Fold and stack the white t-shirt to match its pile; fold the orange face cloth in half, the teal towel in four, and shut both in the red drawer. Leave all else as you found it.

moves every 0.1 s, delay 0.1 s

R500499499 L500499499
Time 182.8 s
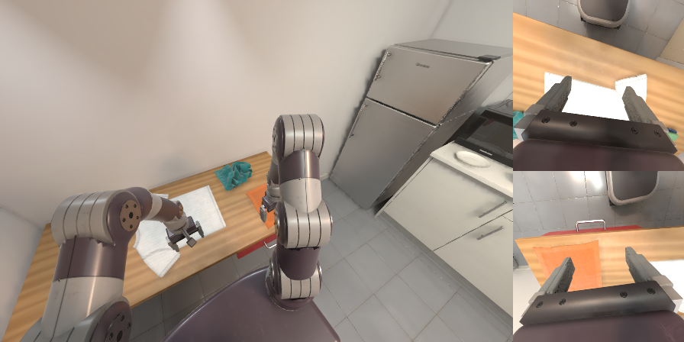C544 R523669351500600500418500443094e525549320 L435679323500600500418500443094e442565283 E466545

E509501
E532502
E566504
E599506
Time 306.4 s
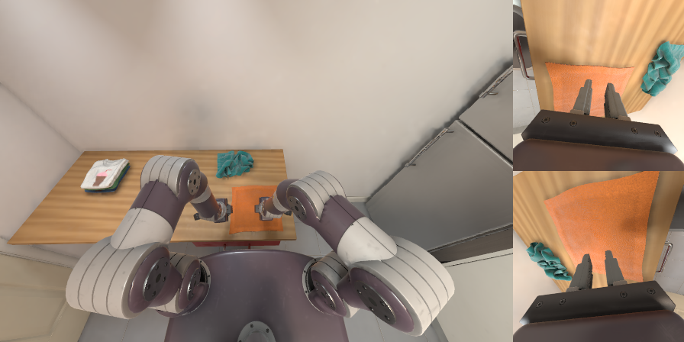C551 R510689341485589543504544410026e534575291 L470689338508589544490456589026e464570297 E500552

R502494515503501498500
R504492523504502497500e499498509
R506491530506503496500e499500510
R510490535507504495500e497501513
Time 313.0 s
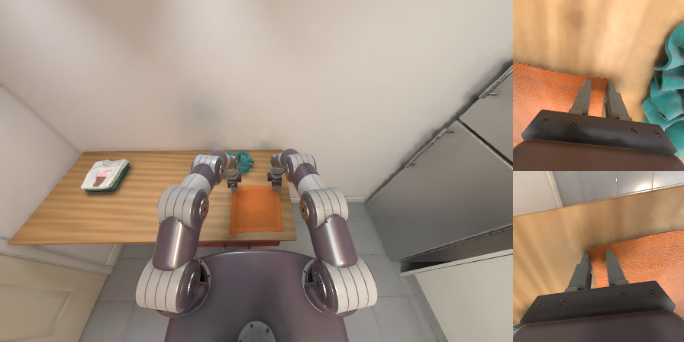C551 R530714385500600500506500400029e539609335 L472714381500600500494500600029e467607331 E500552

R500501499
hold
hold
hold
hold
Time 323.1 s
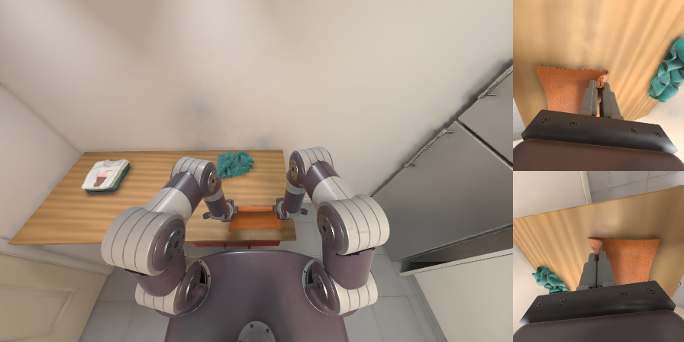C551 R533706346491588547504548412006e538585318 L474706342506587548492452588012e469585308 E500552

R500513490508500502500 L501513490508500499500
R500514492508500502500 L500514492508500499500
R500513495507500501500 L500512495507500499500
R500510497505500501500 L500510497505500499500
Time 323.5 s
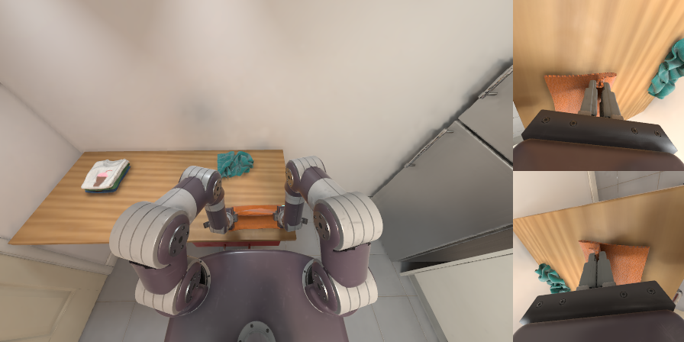C551 R533711344489583555502556417006e537595318 L474711340507582556491444583012e470594308 E500552

hold
R500501499 L500501499
hold
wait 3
R500498500498500499506 L500498501498500500510
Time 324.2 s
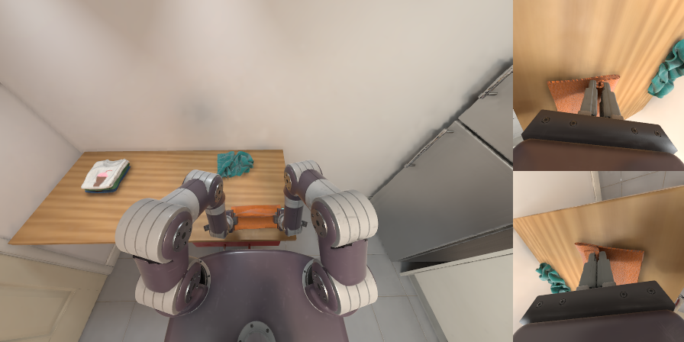C551 R533712343488581557502557418006e537597318 L474712340508581558491443582012e470596308 E500552

R500497502496500499527 L500497502496500501522
R500495504494500499500 L500495504494500501500
R500495504492499498521 L500496504492500501521
R500495506492499498500 L500495506491500501500
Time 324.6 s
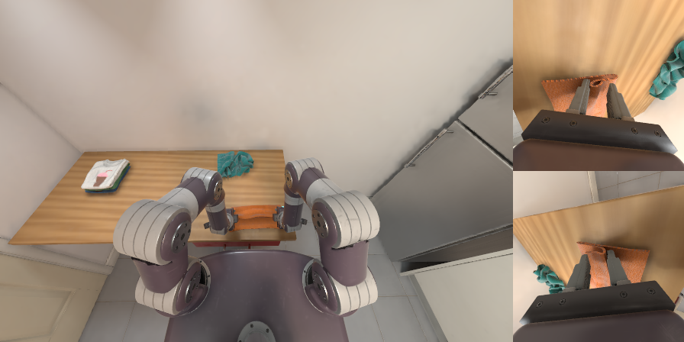C551 R533711345489585551503552415047e537592319 L474711341507585552491448585047e470592309 E500552

R500495505492500498512 L499495504491500502512
R500495504493500499500 L500494504493500501500
R500495502494500499500 L500495502495501501500
hold
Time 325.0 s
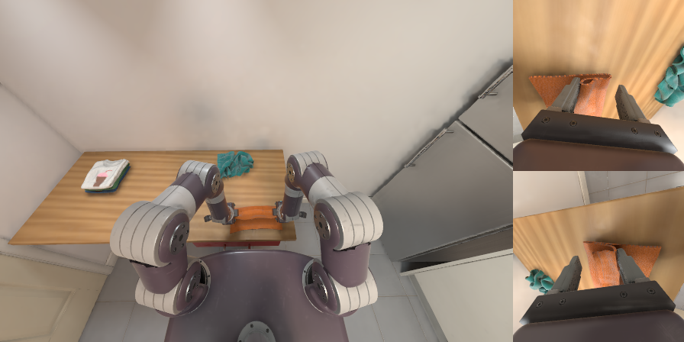C551 R532709347491591542505542409066e538587319 L474709343506590542492458591066e469588310 E500552

L500499500499500500500
hold
hold
hold
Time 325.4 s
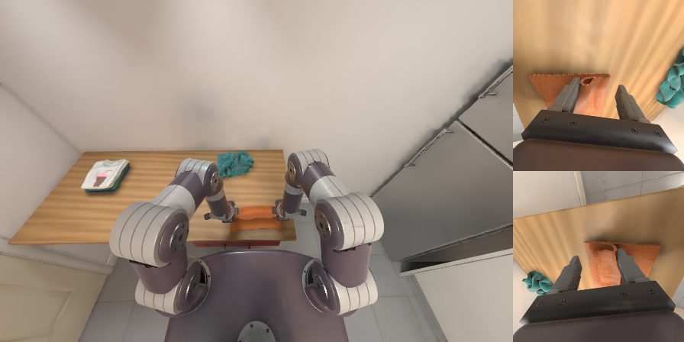C551 R532709347492591540505540409066e538587319 L474709344506591541493460591066e469588310 E500552

L500499499
R499499499498500500497 L501499498498500501497
R497499497494500499500 L504499496494500501500
R495500496489500498495 L506500494489500502495
R494500494485500497500 L508500493485500502500
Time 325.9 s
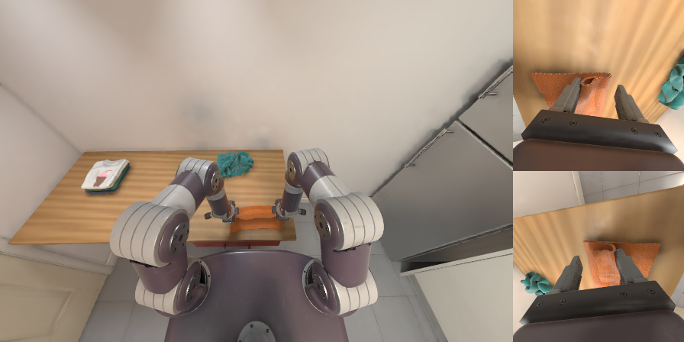C551 R532709347493594534505535406058e537586320 L475709343505594535493465594058e470586311 E500552

R493500493484500496494 L509499492483500502495
R493498494484500497500 L510498491484500502500
R493498495486500498500 L509498492486500502497
R495498497489500498500 L507498494489500502500
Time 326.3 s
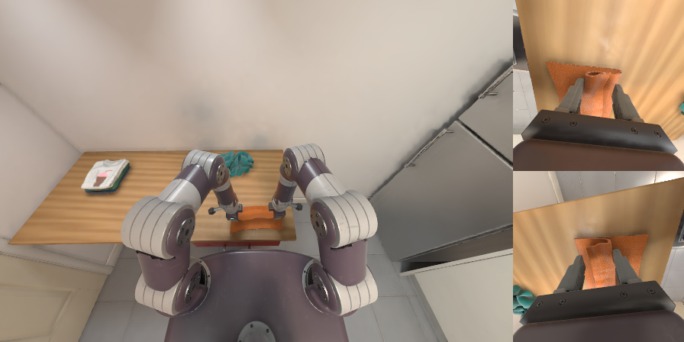C551 R529709345497599513506513401052e534583324 L479709340502599513494487599050e475583320 E500552

R496499496492500498500 L506498497492500502500
R496499496494500499500 L505498498494500501500
R497501497496500498497 L503501498496500501500
R499504498498500499500 L501505499
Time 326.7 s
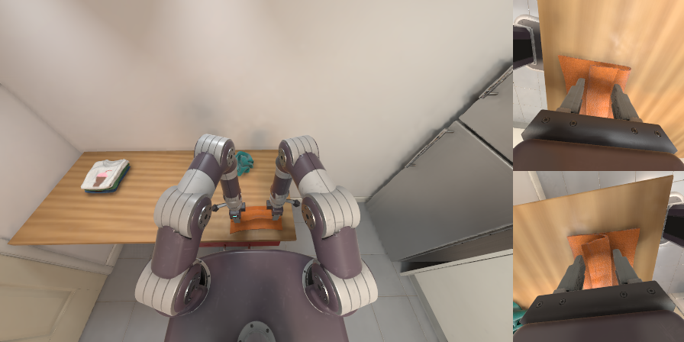C551 R527709342499600501506501400052e531583327 L481709337500600501494499600050e478582328 E500552

R500507499 L500508500
R500508500 L500508500
R500507498 L500506498
R501503495 L501503496
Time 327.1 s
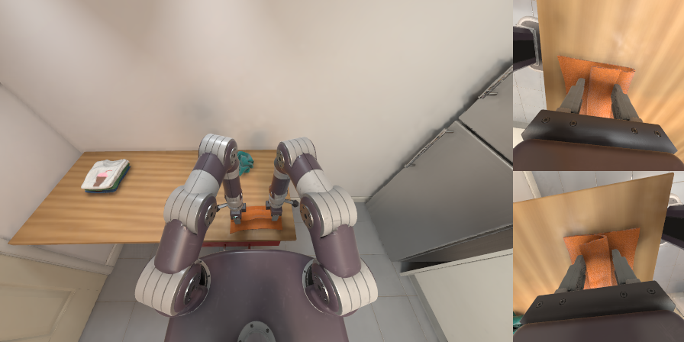C551 R527712342500600500506500400049e531587328 L481712337499600500494500600050e479586329 E500552

R501499492e497499508 L501500493e498502490
R501498489e497498508 L501499489e498501487
R500500486e495499506 L500499487e498501486
R500500486 L500499486e500500489
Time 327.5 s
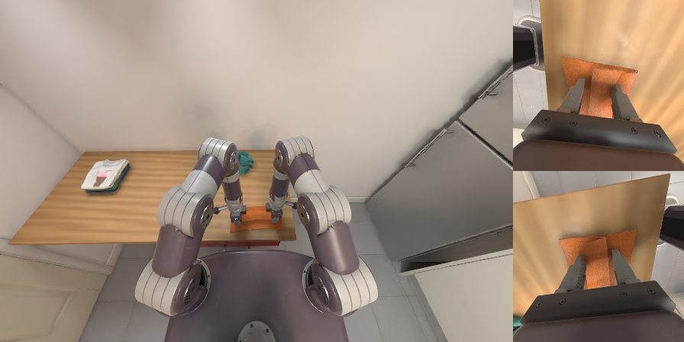C551 R527712339500600500507500400049e530586330 L482713334500600500494500600050e479586325 E500552

R500499486e499500500 L500499487e499500488
R501499486e498499498 L501500486
R501498487 L501499487
R501499486 L500499487
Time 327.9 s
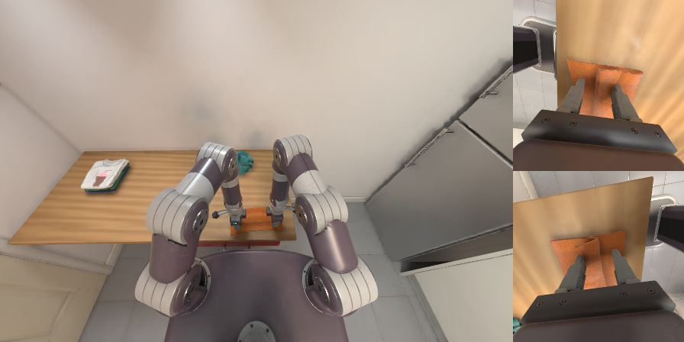C551 R528711333500600500507500400049e529584330 L482712328500600500494500600050e480585320 E500552

R500500487 L500499487
R501500487 L500500487
R501500486 L500500486
R501500486 L501500486
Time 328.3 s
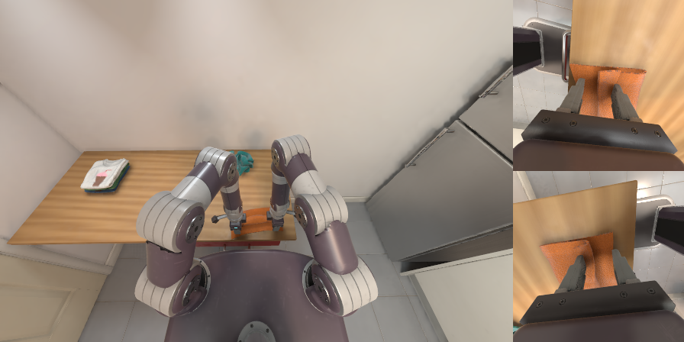C551 R528711328500600500506500400049e527585329 L482712324500600500494500600050e480585315 E500552

R500501486 L501501487
R500501487 L501501487
R501501486 L500501487
R501500486 L500500487
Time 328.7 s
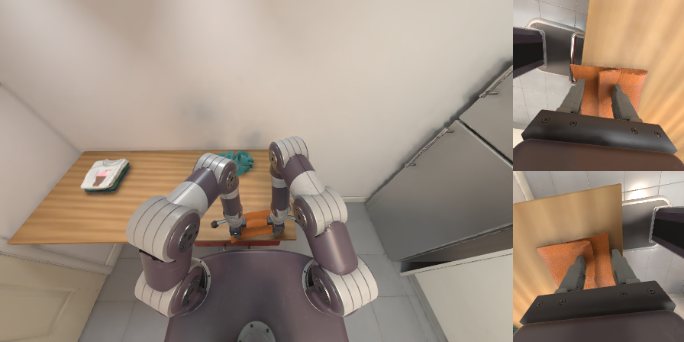C551 R528712323500600500506500400049e525586329 L482712319500600500494500600050e480586310 E500552

R501499487 L501500487
R501499486 L501500487
R501500488 L501500488
R500500490 L500499490
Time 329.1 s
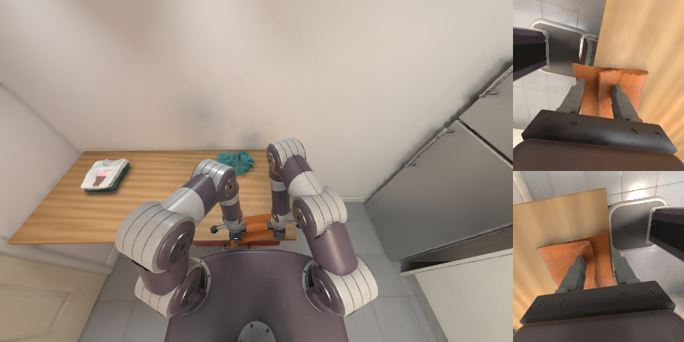C551 R529712318500600500507500400049e524586328 L483712314500600501494499600050e480586305 E500552

R500494492 L500493493
R500483495 L500483496
R500475498 L500475498
R500472498 L500472498
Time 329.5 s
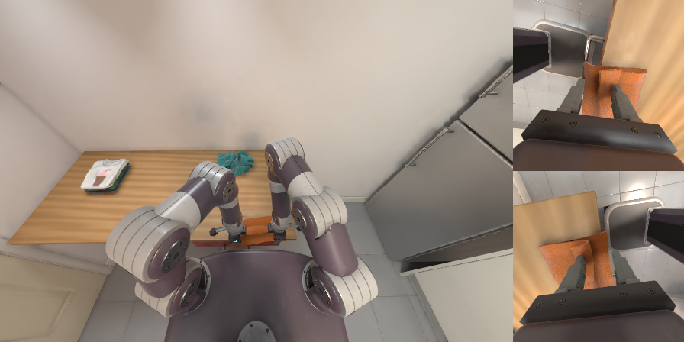C551 R529708315500600500506500400049e524580325 L483708311500600500494500600050e480580303 E500552

R501479498 L500478498
R501490499 L500489499
R500497500
hold
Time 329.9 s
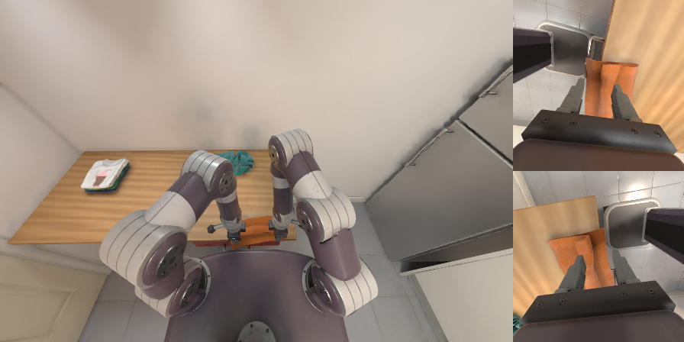C551 R529701315500600500506500400049e525574323 L483701311500600500494500600050e479574304 E500552

L500499499
hold
R500500499500500500495 L501499499500499500495
R500501504 L500501504500498500500
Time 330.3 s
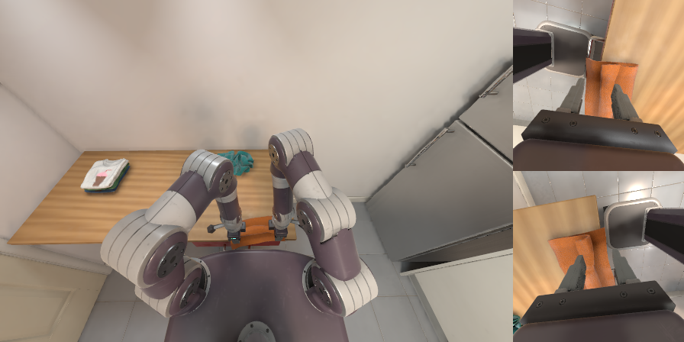C551 R529701315500600500507500400049e525574323 L483701311500600500494500600050e480574303 E500552

R500501511500500500487 L499502509500496500485
R499502517 L498503514499494500500
R499504521499500500491 L498503518499493500475
R499504523 L497504519500493500500
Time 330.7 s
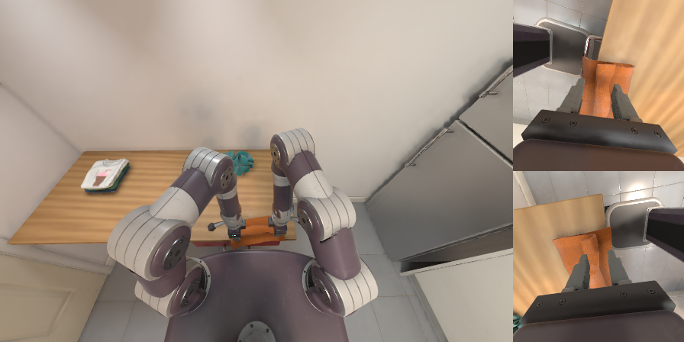C551 R529702321500600500507500400026e527575325 L482702316500600499487501599048e479576309 E500552

R499504524500500500490 L497504519500492500482
R499504523500500500500 L497505519500492500500
R499505522500500499497 L498506518500493500500
R499510517 L498511513500495500500
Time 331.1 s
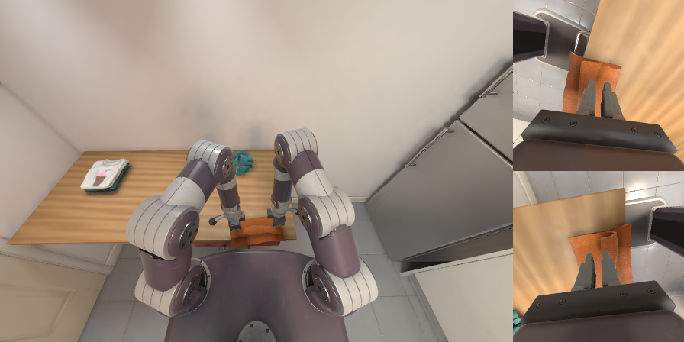C551 R528704332500600498507498400013e530577327 L481704325500600498475502597015e478578317 E500552

R499515511500501500500 L499516507
R500516505 L499516502
R500513501 L500512500500500500497
R500507499 L500506499
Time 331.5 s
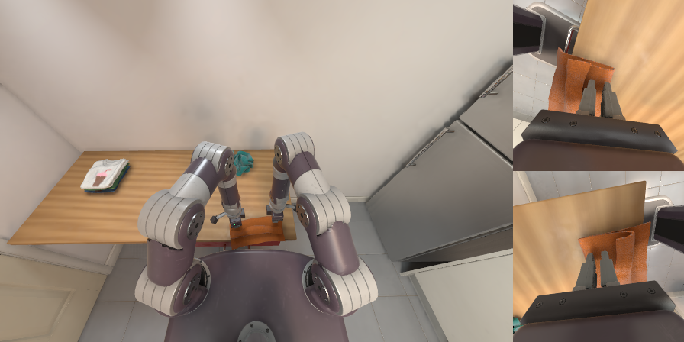C551 R528710335501600498506498400013e529584330 L480710327500600498473502596015e478584319 E500552

hold
hold
hold
hold
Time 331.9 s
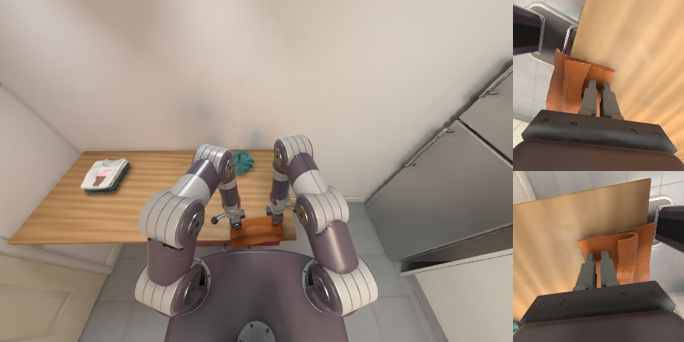C551 R528711335500600498506498400013e529585330 L480711327500600498473502596012e478585319 E500552

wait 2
R500500499 L500500499
R500501499
L500501499
R500501499
L500501499
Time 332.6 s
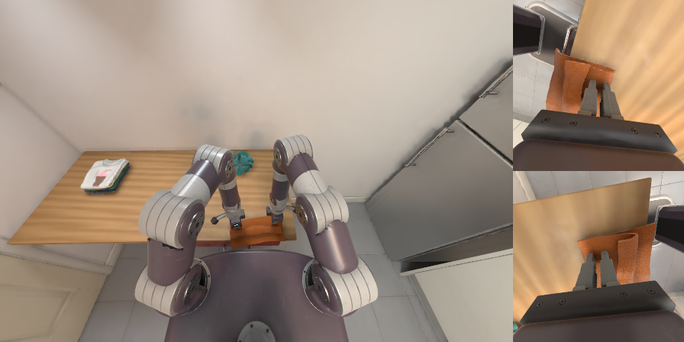C551 R528712335500600498506498400013e529585330 L480712327500600498473502596012e478586319 E500552

R500501499
L500501499
R500501499
L500501499
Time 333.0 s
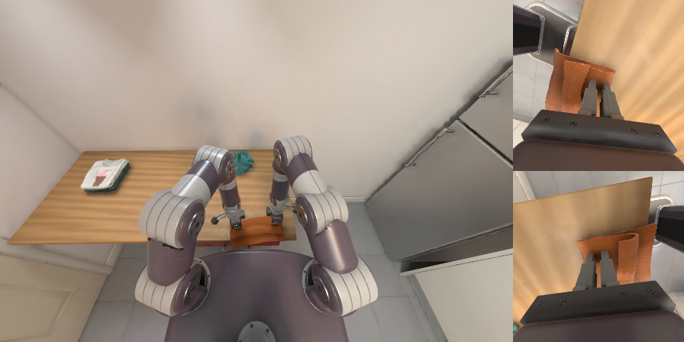C551 R528712335500600498506498400013e529586330 L480713327500600498473502596012e478586319 E500552

R500501501 L500501501
R500501503 L500501504501501500500
R501501505 L500500508501502500500
R501501508 L500500512500503500500
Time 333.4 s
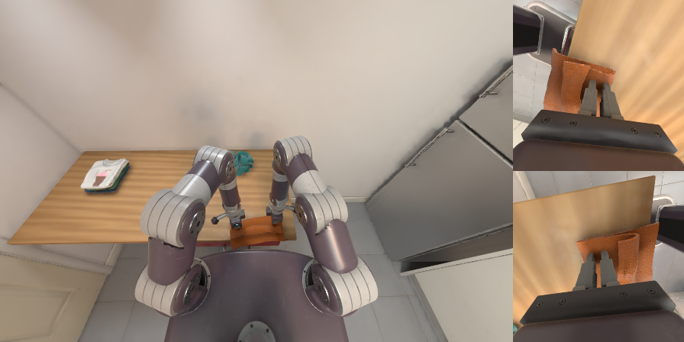C551 R528713336500600498506498400013e529586331 L480713329500600498474502596012e477587321 E500552

R500501510 L500501514500504500500
R500501509 L500501515500504500500
R500500505500499500500 L499500511500503500500
R500500502 L500500506501502500500
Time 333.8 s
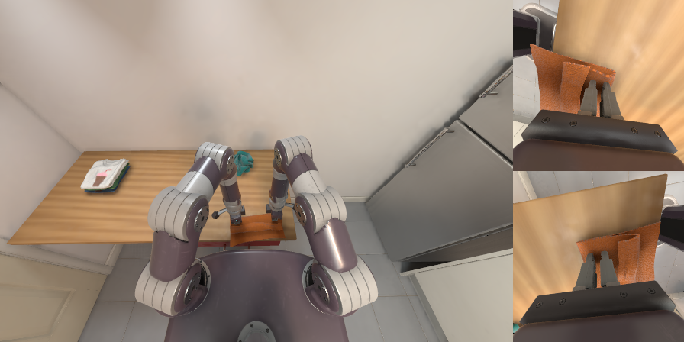C551 R528714339501600498506498400013e530587332 L480713335500600498479502598012e477587325 E500552

L500500501
hold
hold
R500500502 L500500503
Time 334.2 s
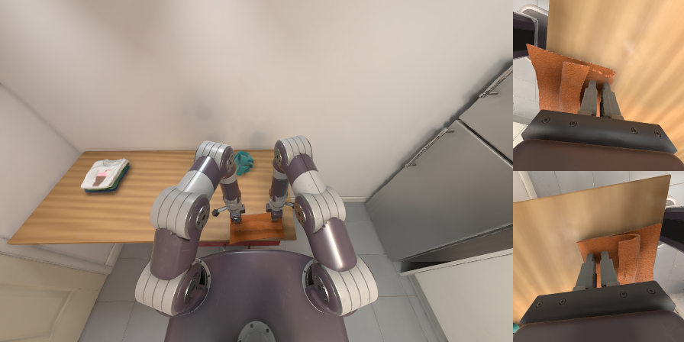C551 R528714340501600498507498400013e530587332 L480713335500600498480502598012e477587326 E500552

R500500504 L500500507500502500500
R500500507501501501500 L500500510500503500500
R501500509 L500500512501503500500
R501500509 L499500514501503500500
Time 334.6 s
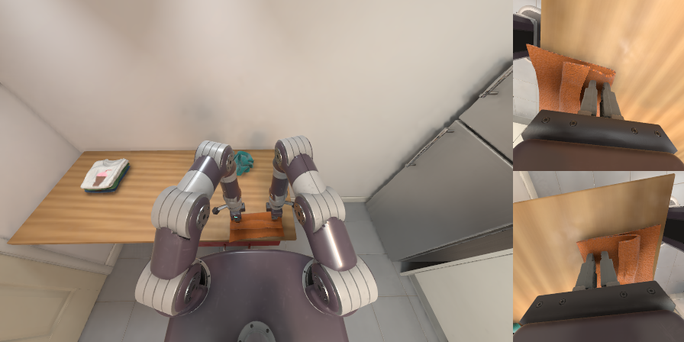C551 R528714342500600499506499400013e531587333 L480713339500600498483502598012e476588327 E500552

R500500509 L499500514501504501500
R500500509 L499500515501504500500
R500500509501500500500 L500500515501504500500
R500500510 L500500515501503500500
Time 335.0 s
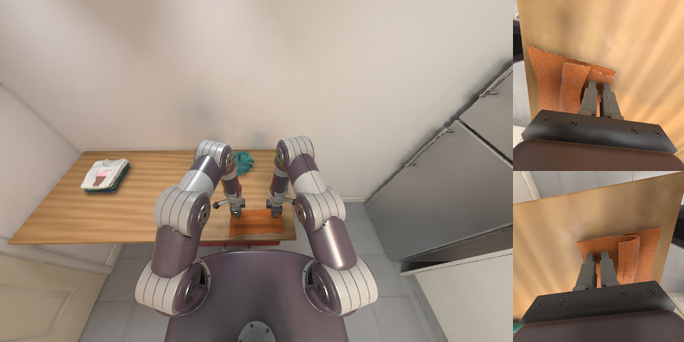C551 R528713346500600499506499400013e532588333 L479713345500600499488501599012e475589328 E500552

R500501510501500501500 L499500513501503500500
R501501507 L499500511501503500500
R501500505501500500500 L500500508
R500500503 L500500505500501500500
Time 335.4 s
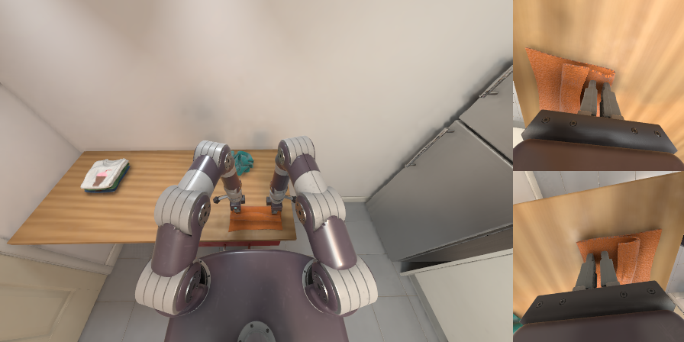C551 R528714350499600500506500400013e533589334 L479713351500600500493500600012e474590329 E500552

hold
hold
hold
R500500497500500500508 L500501497500500500508
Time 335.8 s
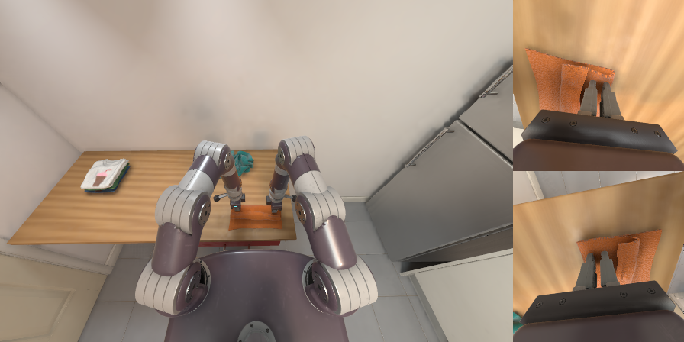C551 R528714350499600500506500400013e533589334 L479713351500600500493500600012e474590329 E500552

R501501495499499499516 L500501495499500501516
R501501494498499499500 L500500494498500501500
R500500493497500499508 L501500493498501501509
R500500492 L501500493
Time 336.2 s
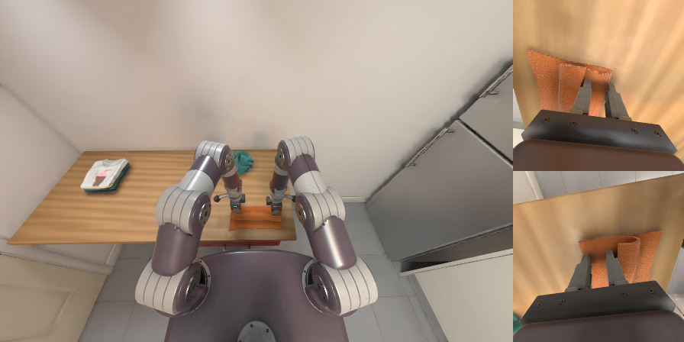C551 R528714349500600498507498400037e532589333 L479714350499600498493502600037e475590329 E500552

R501500493500500500509 L500500493499500500508
R501500494500500500500 L500499494
R500500494500500500508 L500499494500500500508
R500500494 L500500494
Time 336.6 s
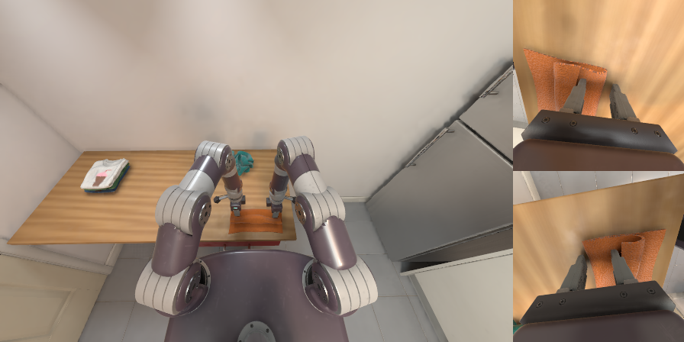C551 R528714347501600497506497400054e532588333 L479713348499600497494503600053e475590328 E500552

R500499494500500500508 L500500494500500500509
R500499494 L500499494
R500500494500500500508 L500499494500500500508
R501500495 L500499494
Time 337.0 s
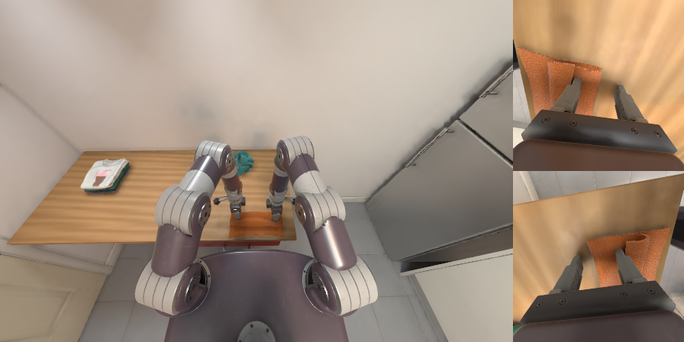C551 R528714344501600497506497400069e531588333 L480714345499600497494503600069e476589328 E500552

R501499495500500500509 L501499495501500500508
R500499494 L501500495
R500499494500500500508 L500500494500500500509
R500499494 L500499494
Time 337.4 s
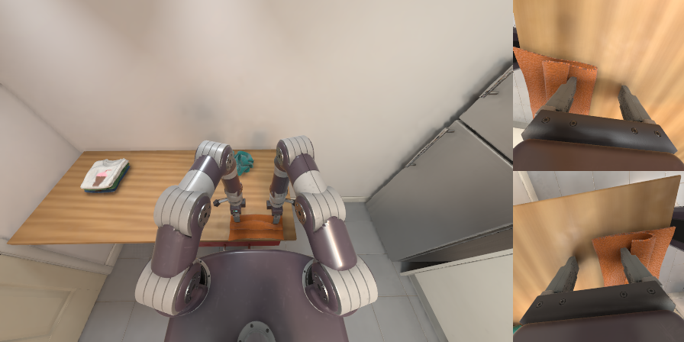C551 R528714343501600497506496400086e531588332 L480714344499600497494503600086e476589327 E500552

R500500494501500500508 L500499494500500500508
R500500494 L500499494
R501499495 L500499495
R501499497
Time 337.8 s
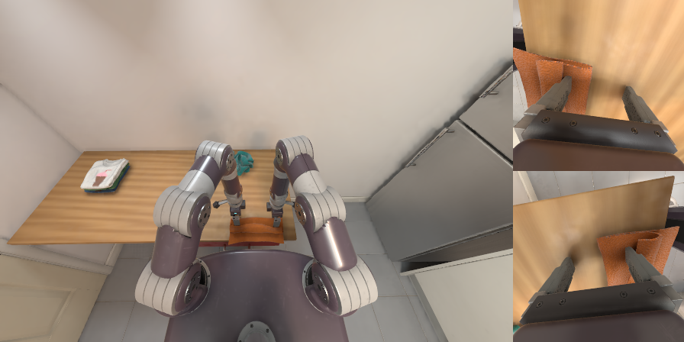C551 R529714340501600497506497400094e531587332 L480713341499600497494503600094e476588327 E500552

L500500498
hold
hold
R500493499 L500492499
R500487498500500500486 L500487499500500500486
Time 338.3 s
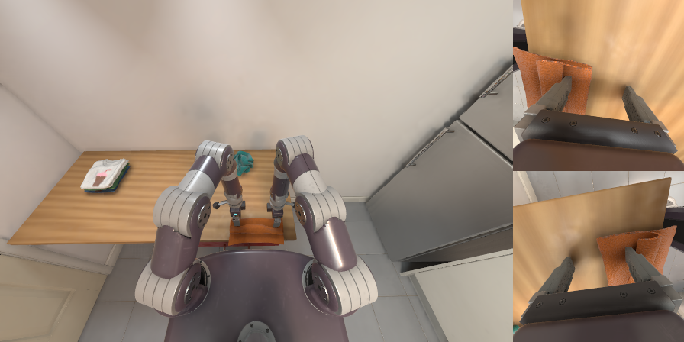C551 R529713340501600497506497400094e531586332 L480713341499600497494503600094e476587327 E500552

R500489496499500500500 L500489496499500500500
R500495492498500499461 L501495492498500501473
R500498488497500499500 L501498488497500501500
R501498486496500499474 L501499486496500501474
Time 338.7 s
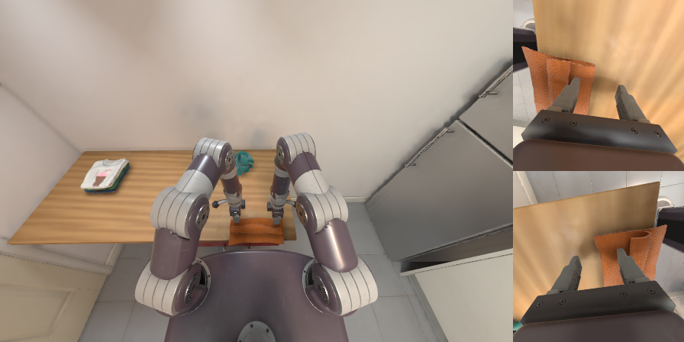C551 R529710338501600495506495400054e531584331 L480710339498600495494505600054e477585326 E500552

R501498484496500498500 L500498484496500501500
R501498484496500498486 L500498484496500502486
R501499486496500499500 L500498486497500501500
R500500490 L501499490497500501500
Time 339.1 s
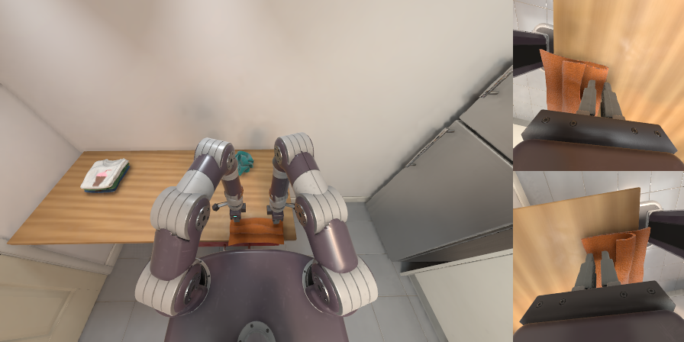C551 R529709332504599489506489401013e529583330 L480709332497599489493511599013e478584325 E500552

R500502494 L501502495
R500504497 L500505498
R500506499499500500500 L500506499
R500505500 L500505499
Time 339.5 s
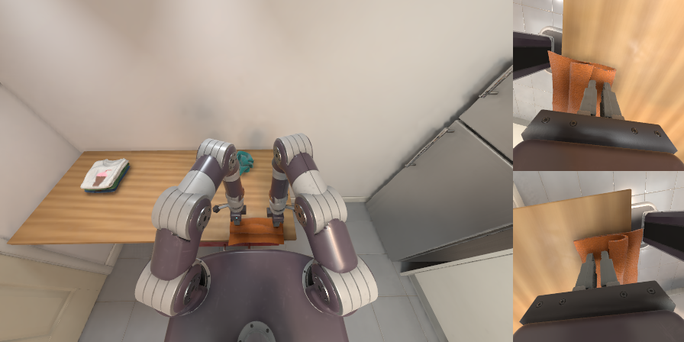C551 R529711330504599488506488401013e529585331 L480711331496599487493512599013e479586325 E500552

R500503499
hold
R500499499
L500500499
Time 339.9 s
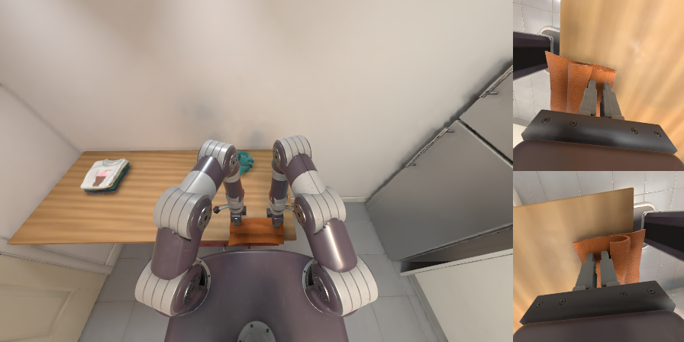C551 R529712330504599487506487401013e529586331 L480712331496599487493512599013e479587325 E500552

hold
hold
hold
R500500499
R500501499 L500500499
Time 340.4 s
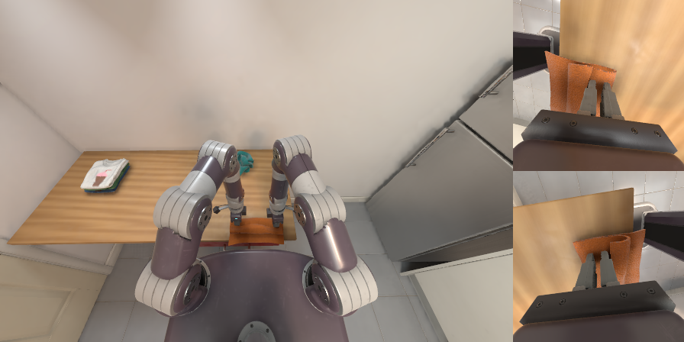C551 R529712330504599487506487401013e529586331 L480712331496599487493512599013e479587325 E500552

R500502499 L500501499
L500502499
R500501499 L500502499
R500502499
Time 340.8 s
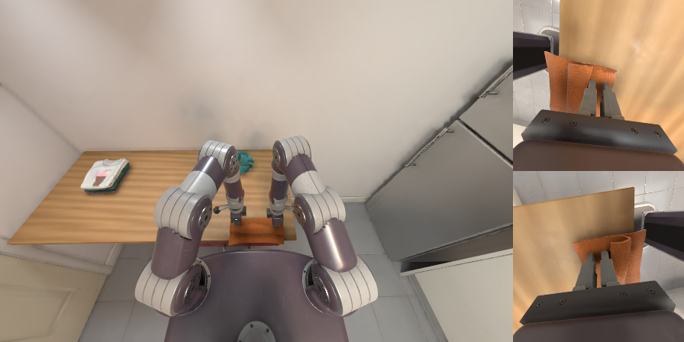C551 R529713330504599487506487401013e529587331 L480713331496599487493512599013e479588326 E500552

R501502498 L500501499
L500501499
R500501499 L500501499
R500502499
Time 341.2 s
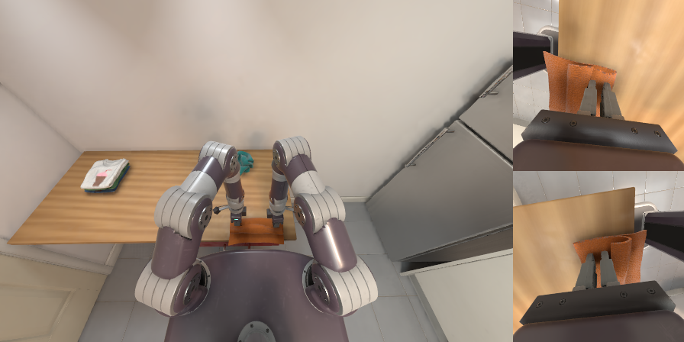C551 R529714330504599487506487401013e529587332 L480713331496599487493512599013e479588326 E500552

hold
hold
R501501497502499500508 L500501497502500499508
R501501495503499500517 L500501495503500498517
R500501493503500500500 L500501493503500499500
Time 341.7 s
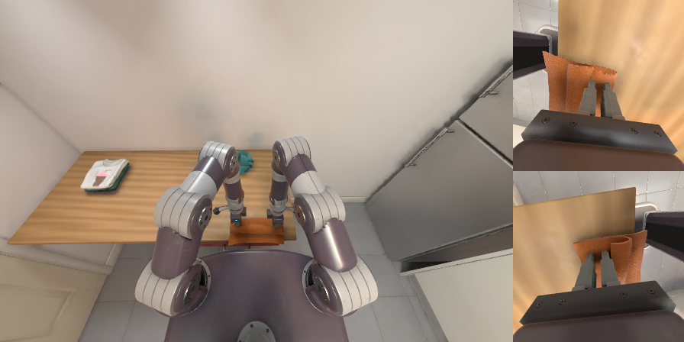C551 R529713329503599490507490401030e529587331 L481713330497599490493510599030e479588326 E500552

R500501494503500501508 L500501494503500499508
R500501493 L500501493502500499500
R501502493502500500508 L499501494502500499509
R501501493 L499501493
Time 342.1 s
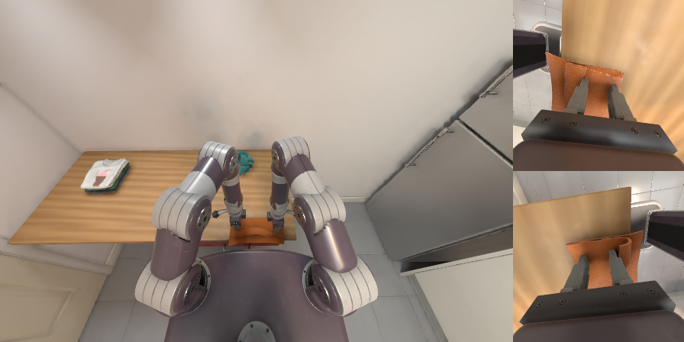C551 R529714327502600494507494400046e528587331 L481713328498600494494506600046e479587324 E500552

R501501493501500500509 L500501493501500500509
R501501493 L500501493501500500500
R501502494500500501500 L500501494
R501501495
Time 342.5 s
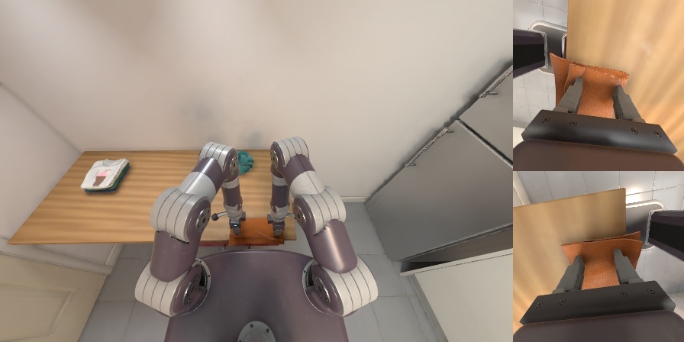C551 R530714325501600496507496400055e527587330 L481713326499600496494504600055e480587323 E500552

Re512502465
Re512503465
Re512503465
Re511503465
